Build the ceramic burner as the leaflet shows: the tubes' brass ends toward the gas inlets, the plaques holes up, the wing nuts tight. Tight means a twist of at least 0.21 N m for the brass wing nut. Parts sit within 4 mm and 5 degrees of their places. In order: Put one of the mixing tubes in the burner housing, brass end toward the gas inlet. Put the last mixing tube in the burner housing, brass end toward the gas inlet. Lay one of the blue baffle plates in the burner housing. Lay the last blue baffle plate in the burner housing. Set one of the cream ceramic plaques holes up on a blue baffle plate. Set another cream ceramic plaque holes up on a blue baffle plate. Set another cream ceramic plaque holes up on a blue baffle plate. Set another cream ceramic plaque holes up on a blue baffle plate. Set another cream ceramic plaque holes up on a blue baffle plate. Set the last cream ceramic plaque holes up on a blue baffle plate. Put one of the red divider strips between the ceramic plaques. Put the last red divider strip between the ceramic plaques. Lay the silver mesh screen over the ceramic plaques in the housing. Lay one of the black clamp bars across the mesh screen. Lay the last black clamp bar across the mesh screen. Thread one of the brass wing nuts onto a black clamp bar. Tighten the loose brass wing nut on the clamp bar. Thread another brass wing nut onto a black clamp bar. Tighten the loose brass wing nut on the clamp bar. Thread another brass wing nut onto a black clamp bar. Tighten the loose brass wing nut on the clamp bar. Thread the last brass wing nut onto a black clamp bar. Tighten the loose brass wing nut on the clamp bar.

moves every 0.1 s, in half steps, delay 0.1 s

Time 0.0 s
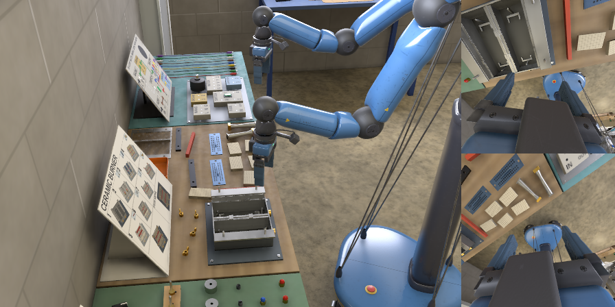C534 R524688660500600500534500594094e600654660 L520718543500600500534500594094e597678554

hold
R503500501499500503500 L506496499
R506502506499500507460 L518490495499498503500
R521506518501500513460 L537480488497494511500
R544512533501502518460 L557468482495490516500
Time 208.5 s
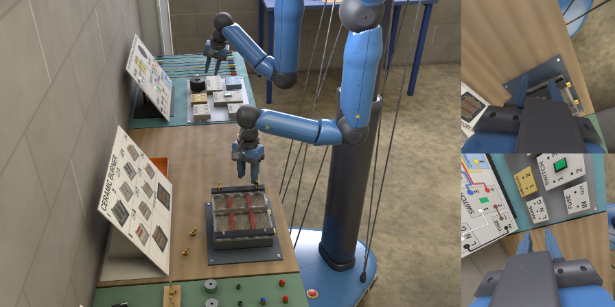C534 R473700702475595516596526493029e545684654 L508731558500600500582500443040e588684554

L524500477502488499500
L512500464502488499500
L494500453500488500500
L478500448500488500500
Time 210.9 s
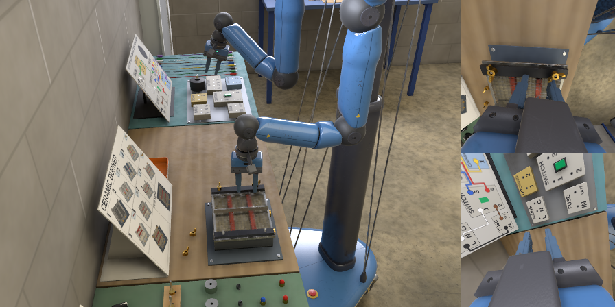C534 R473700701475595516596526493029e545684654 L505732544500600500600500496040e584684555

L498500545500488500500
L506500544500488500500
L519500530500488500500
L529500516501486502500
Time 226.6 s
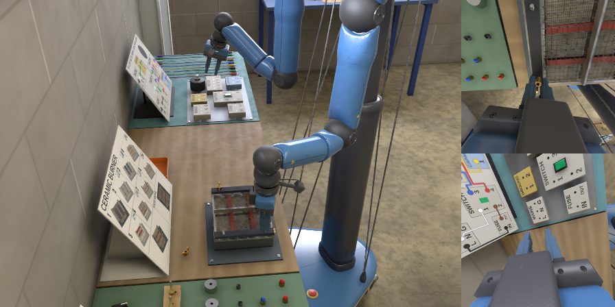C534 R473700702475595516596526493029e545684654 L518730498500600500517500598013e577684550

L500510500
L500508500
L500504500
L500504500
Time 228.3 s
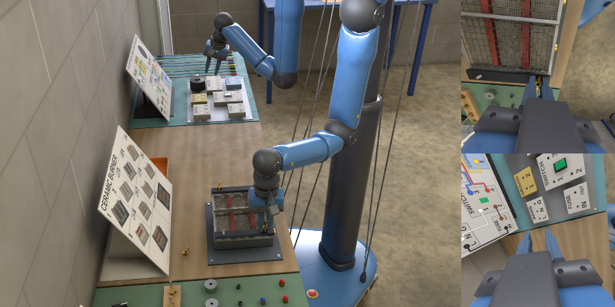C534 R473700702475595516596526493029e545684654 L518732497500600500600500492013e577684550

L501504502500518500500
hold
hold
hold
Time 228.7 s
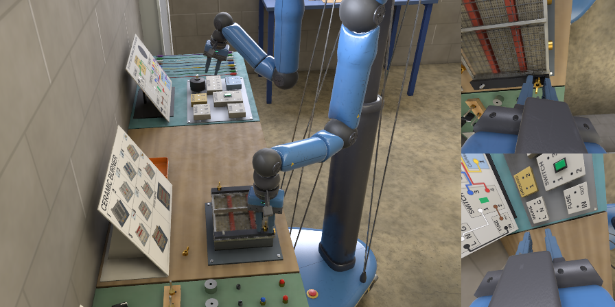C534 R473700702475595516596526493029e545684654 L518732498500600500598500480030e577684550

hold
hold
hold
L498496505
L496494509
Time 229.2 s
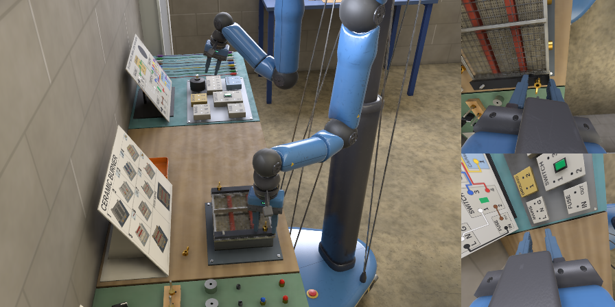C534 R473700702475595516596526493029e545684654 L518732498500600500598500480040e577684551

L489496492500494500500
L482498471500490500500
L476500465500488500500
L472500470500488500500
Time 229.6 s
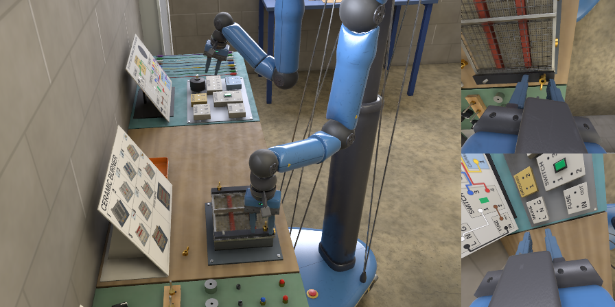C534 R473700702475595516596526493029e545684654 L515731495500600500599500485040e575684548

L468500488500488500500
L470498508500488500500
L477498524498488501500
L487500539498488501500
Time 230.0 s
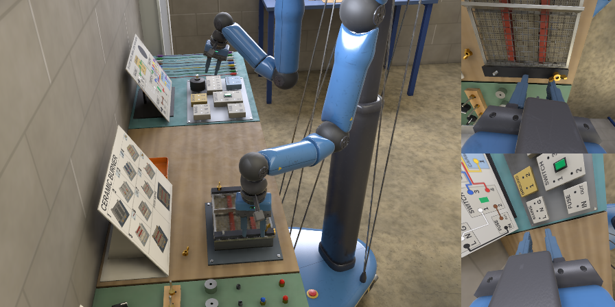C534 R473700701475595516596526493029e545684654 L509731493500600500600500494040e570683544

L498500545501488502500
L506500544501486502500
L519500530500486500500
L531500515502488499500
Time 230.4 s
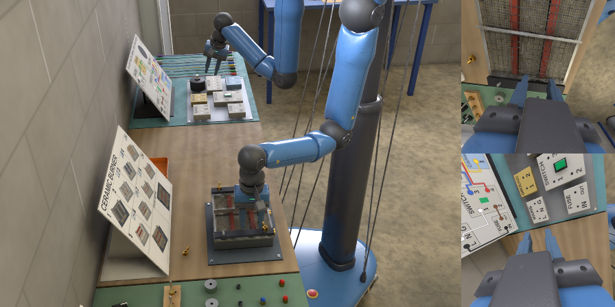C534 R473700702475595516596526493029e545684654 L510731503500600499600500505040e574684549

L534500495502488499500
L531500478500488500500
L523500460500488500500
L514500447500488500500
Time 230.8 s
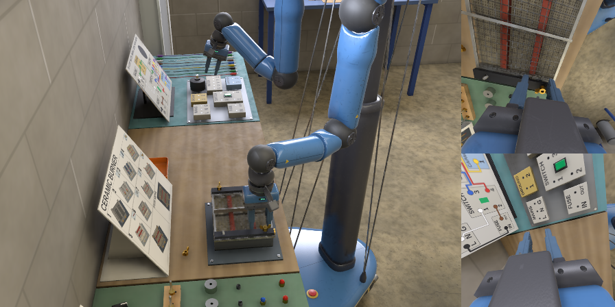C534 R473700702475595516596526493029e545684654 L515731500500600500599500513039e577684551

L500500447500488500500
L487500459500486500500
L472500479499488498500
L466500496499488498500
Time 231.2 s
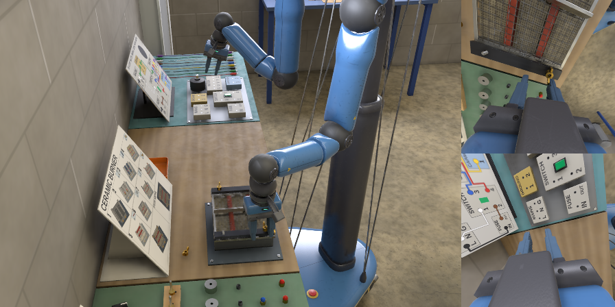C534 R473700701475595516596526493029e545684654 L515732490500600500597500524040e572683546

L468498516498488501500
L476498532498488501500
L484500541500488500500
L492500543501488502500
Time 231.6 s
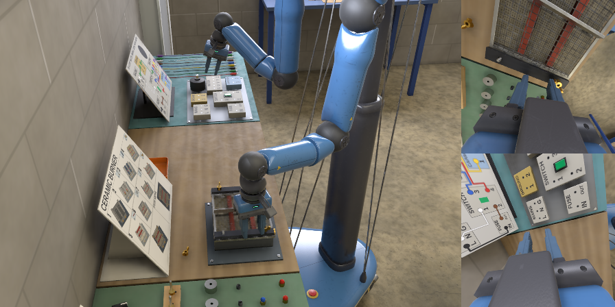C534 R473700701475595516596526493029e545684654 L509732494500600499595500532040e570683544

L509500536501488502500
L524500526500486500500
L533500507502486499500
L537500488502488499500
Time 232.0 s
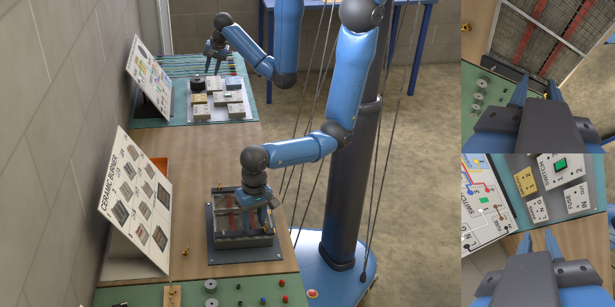C534 R473700702475595516596526493029e545684654 L511732501500600499591500541039e574684549

L535500469500488500500
L529500454500488500500
L517500449499488498500
L501500456499488498500
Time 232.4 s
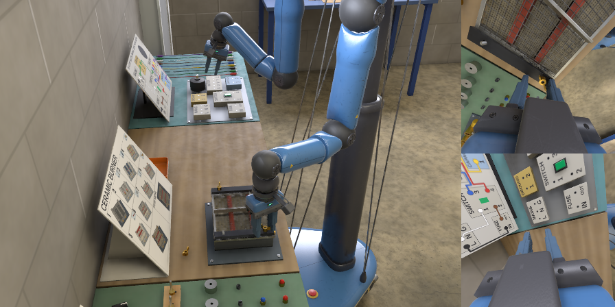C534 R473700702475595516596526493029e545684654 L518732494500600500587500550040e575684549

L482500471500488500500
L469500485500488500500
L463498504498488501500
L467498523498488501500
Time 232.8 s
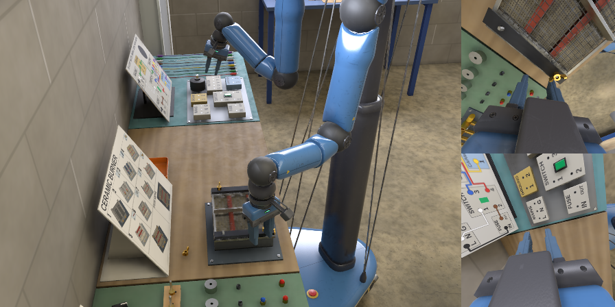C534 R473700702475595516596526493029e545684654 L513732489500600500581500559040e570683544

L471500534500488500500
L478500538500488500500
L497500536500488500500
L515500531500488500500
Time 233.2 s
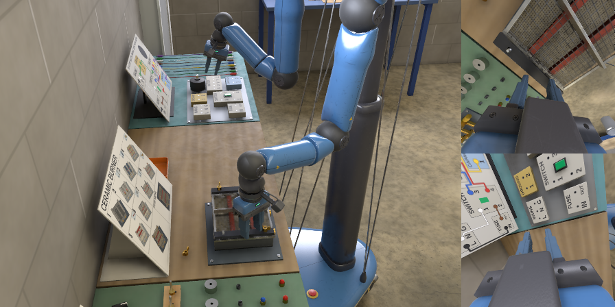C534 R473700702475595516596526493029e545684654 L508732495500600499576500565040e570683545

L529500518500486500500
L539500504503486501500
L545500482503488501500
L545500466500488500500
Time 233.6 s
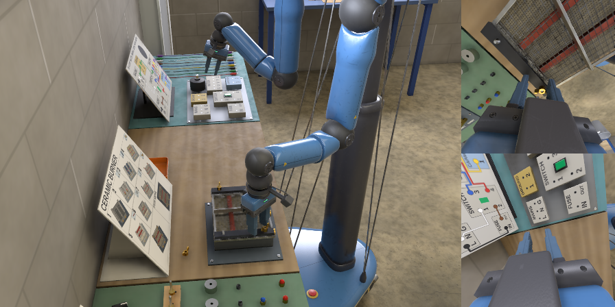C534 R473700702475595516596526493029e545684654 L514732498500600500569500572040e575684549

L531500457499488498500
L512500459499488498500
L492500465500488500500
L477500476500488500500
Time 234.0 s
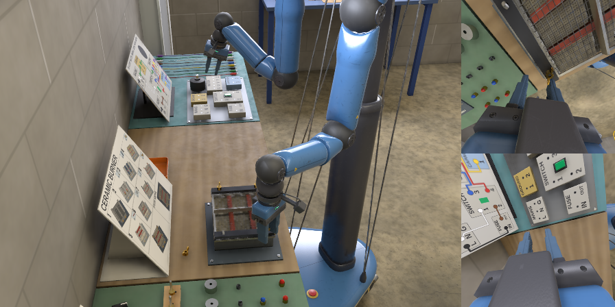C534 R473700702475595516596527493029e545684654 L519732489500600500561500579040e574684546

L466498492500488500500
L460500511500488500500
L463500523500488500500
L466500530498488501500
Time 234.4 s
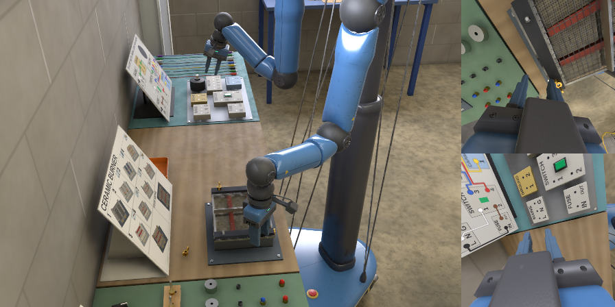C534 R473700701475595516596526493029e545684654 L513732489500600500554500584040e570683544

L484500532500488500500
L504500532500486500500
L524500526500486500500
L537500516500488500500
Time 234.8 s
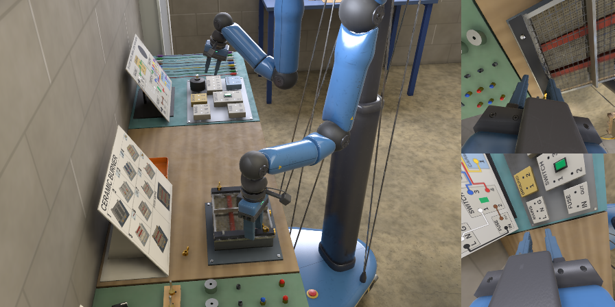C534 R473700702475595516596526493029e545684654 L510732495500600499546501589039e571683546

L545500502502488499500
L545500495502488499500
L527500503
L501500511500498500500
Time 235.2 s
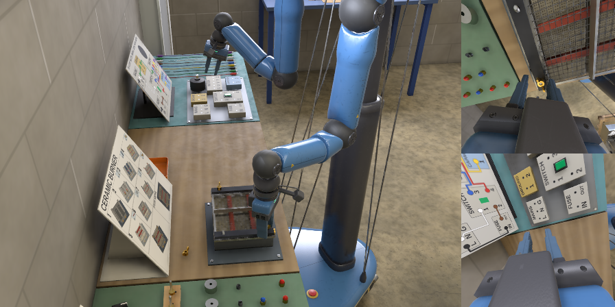C534 R473700702475595516596526493029e545684654 L519732496500600500538500593040e576684550

L496502509
hold
L498500501
hold
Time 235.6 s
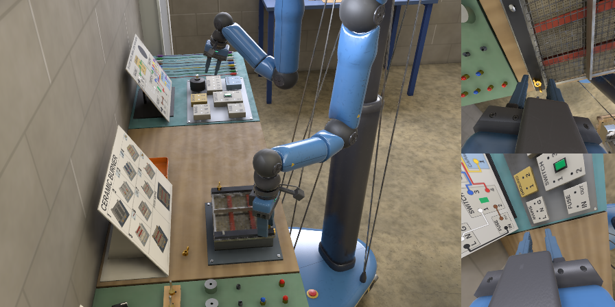C534 R473700702475595516596526493029e545684654 L518732498500600500537500593040e577684551

hold
hold
L500500500500500500460
hold
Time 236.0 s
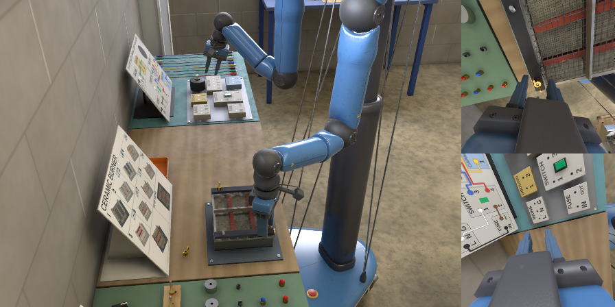C534 R473700702475595516596526493029e545684654 L518732498500600500537500593040e577684551

hold
hold
hold
hold
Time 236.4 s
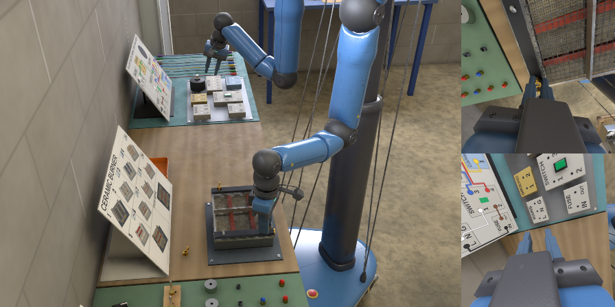C534 R473700702475595516596526493029e545684654 L518733498500600500537500593013e577684551

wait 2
L502498499500508500500
L500500500500524500500
L500500500500540500500
L500500500500554500500
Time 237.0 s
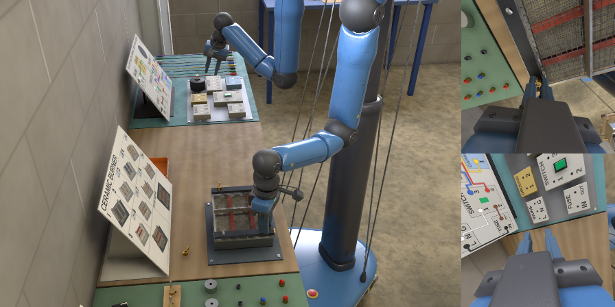C534 R473700702475595516596526493029e545684654 L518733498500600500545500589012e577684551

L500500500500562500500
L500500500500566500500
L500500500500556500500
L500500500500538500500
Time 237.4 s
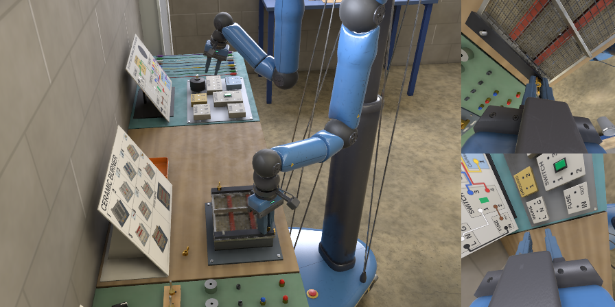C534 R473700702475595516596526493029e545684654 L518733498500600500579500561012e577684551

L500500500500528500500
L500500500500526500500
L500500500500524500500
L500500500500490500500
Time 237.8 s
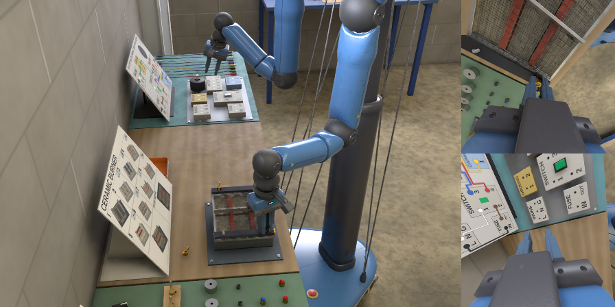C534 R473700702475595516596526493029e545684654 L518733498500600500591500541012e577684551

L500500500500482500500
hold
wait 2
L500500500500498500514
hold
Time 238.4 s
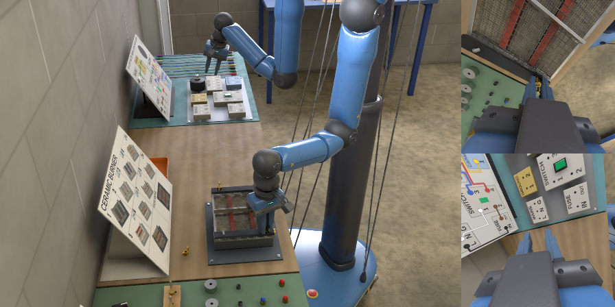C534 R473700702475595516596526493029e545684654 L518733498500600500590500544012e577684551

hold
hold
hold
hold
hold
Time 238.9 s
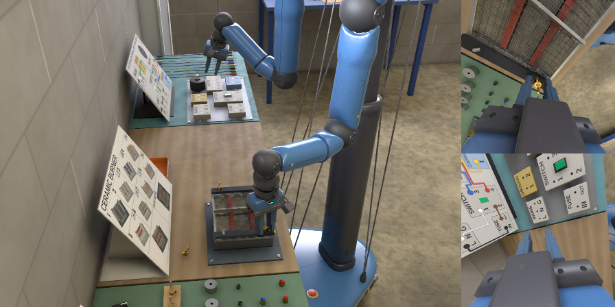C534 R473700702475595516596526493029e545684654 L518733498500600500589500545026e577684551

hold
L500484500
L497470499500496500504
L479456500500482500500
L457452501500464500500
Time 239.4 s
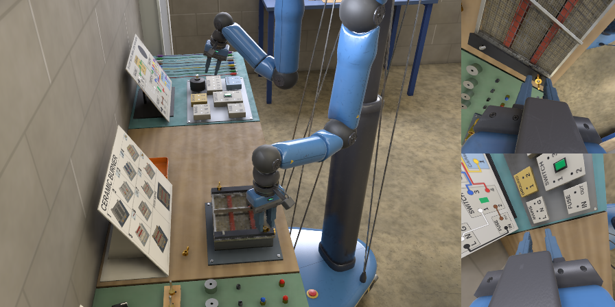C534 R473700702475595516596526493029e545684654 L517728498500600500588500548029e577684550

L437464498500446500500
L428482499500432500500
L424492499500426500500
L424496499500426500500
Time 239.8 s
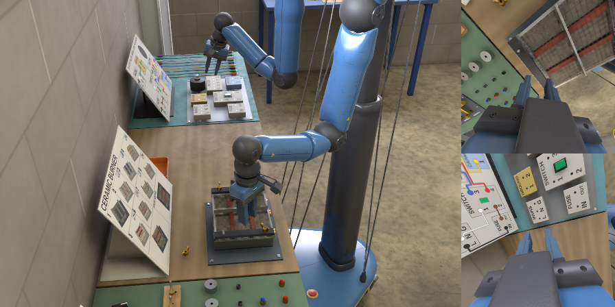C534 R473700702475595516596526493029e545684654 L503722498500600499559500581030e567683544

L425498501501426502500
L425500501501426502500
L424502499500426500500
L424504499500426500500
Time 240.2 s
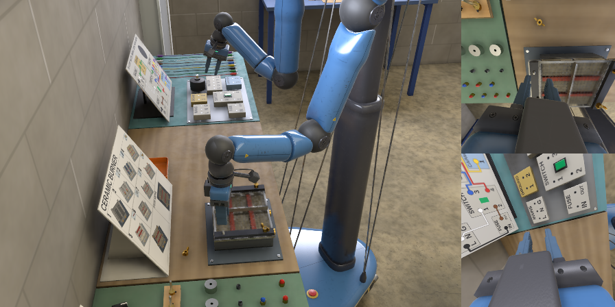C534 R473700702475595516596526493029e545684654 L484722498501600500498500600030e551677537

L424510499499426503500
L427518497499424503500
L433528499500424500500
L441538496500428500500
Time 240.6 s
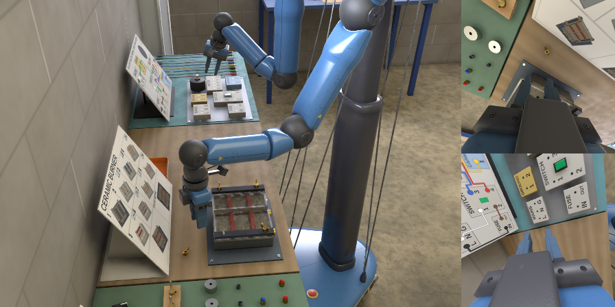C534 R473700702475595516596526493029e545684654 L469725497501600500450500586030e542673534

L454546496499432503500
L469550497499440503500
L483542498499458503500
L493528499501476502500
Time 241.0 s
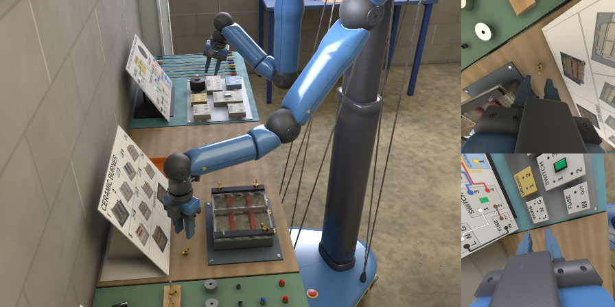C534 R473700702475595516596526493029e545684654 L460735497501600500415501553030e532666531

L500514500
L502504499498498501500
hold
L501500502500500500500
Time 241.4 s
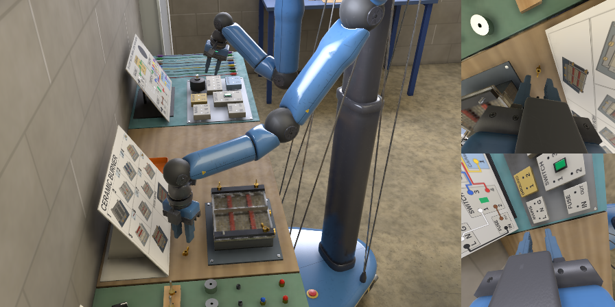C534 R473700702475595516596526493029e545684654 L460738497500600500412500547030e531665530

hold
R500510500e500510500 L500510500e500510500
R500524500e500526500 L500524500e500526500
R500532500e500536500 L500534500e500536500
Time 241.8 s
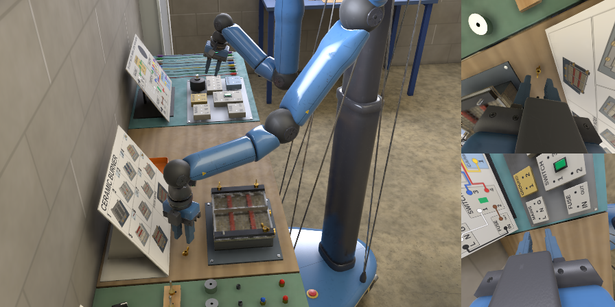C534 R473702702475595516596526493029e545685654 L460740497500600500412500547030e531666530

R500530500e498532501 L500530500e500532500
R500516500e500518500 L500516500e500518500
hold
hold
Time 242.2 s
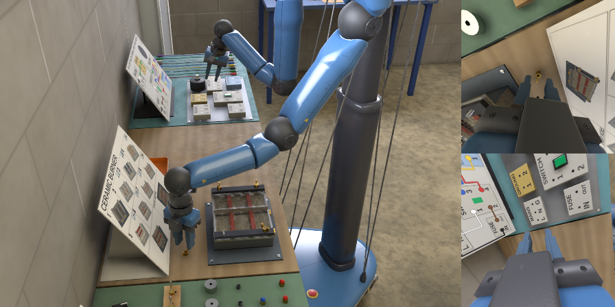C534 R473707702475595516596526493029e545691654 L460745497500600500412500547030e531672531

hold
hold
L500512500
L500524500
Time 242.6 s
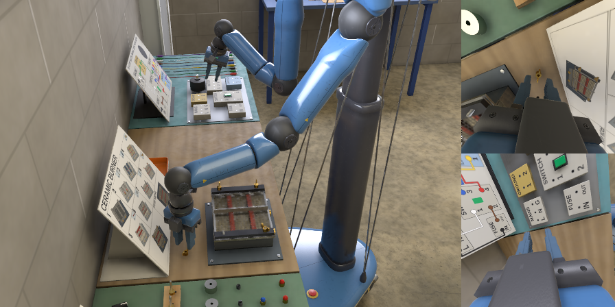C534 R473707702475595516596527493029e545691654 L460745497500600500412500547030e531672531

L500532500
L500536500
L500528500
L500518500
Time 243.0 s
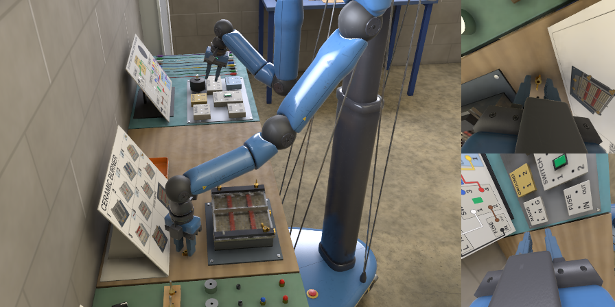C534 R473707702475595516596526493029e545691654 L460753497500600500412500547030e529670530

hold
hold
hold
hold
L500500500500500500470
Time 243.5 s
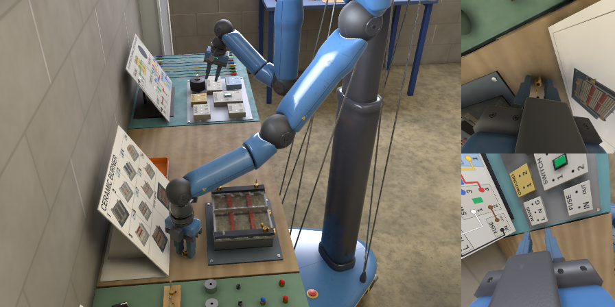C534 R473707702475595516596526493029e545691654 L460754497500600500412500547030e528669529

hold
hold
hold
hold
hold
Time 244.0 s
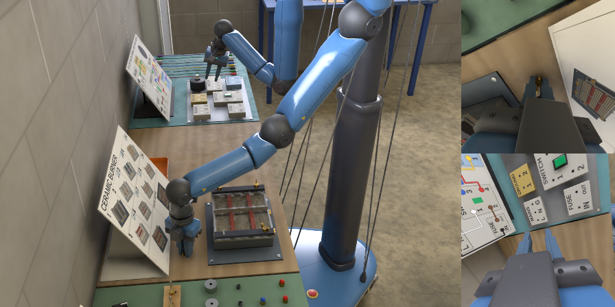C534 R473707702475595516596526493029e545691654 L460754497500600500412500547013e528669529

L500492500
L500480500
L503460501
L507434501
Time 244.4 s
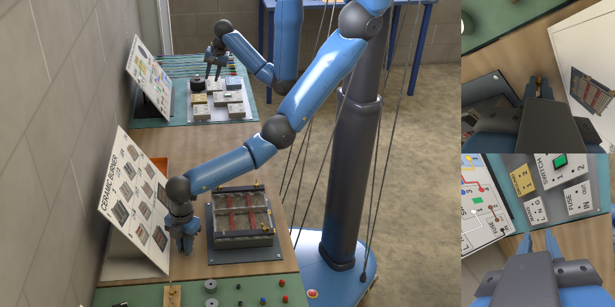C534 R473707702475595516596526493029e545691654 L460751497500600500412500547013e529670529

L520414498
L540404498
L563410497500502500500
L584428494
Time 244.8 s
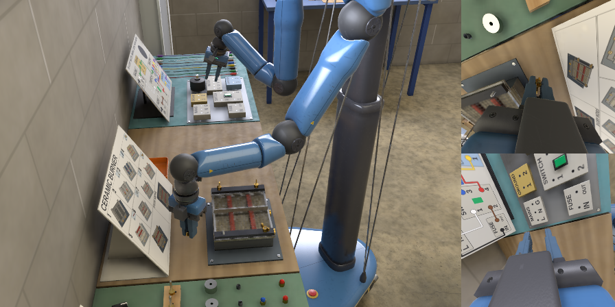C534 R473707702475595516596526493029e545691654 L466732496499600499412499547013e536676532

L594448496
L591470495
L569492496501502497500
L537508497
